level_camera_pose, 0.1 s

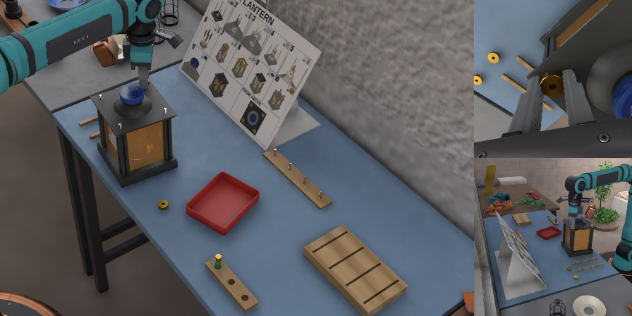R -183 1086 1364, 0 100 0, 2 0 -100, 22. Base. Camera 2105, 3 70 71, 100 -4 0
R454772591500600500502500400022 B500500500

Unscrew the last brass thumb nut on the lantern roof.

R454772591500600500558500418000
